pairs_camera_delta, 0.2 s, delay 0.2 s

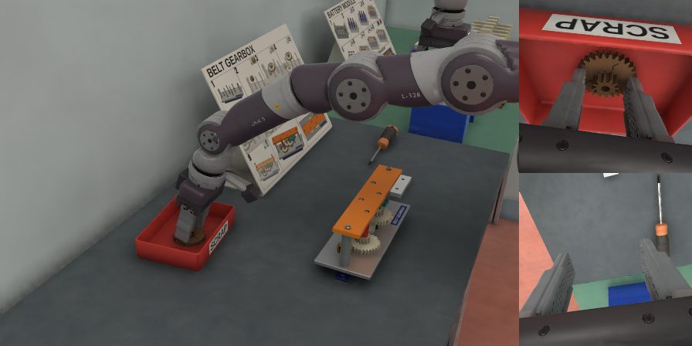R 392 -208 1381, -2 88 48, -88 -24 41, 70. L -133 104 1203, -29 77 56, -42 42 -80, 42. Base. Camera 1541, 2 -88 -47

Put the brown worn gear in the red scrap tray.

R: position x=+0 y=+0 z=+0 | L: position x=+17 y=-35 z=-28 rotation rx=-0.2 ry=+0.2 rz=-0.4 | base forward=+0 left=+0 turn_left=+0.0
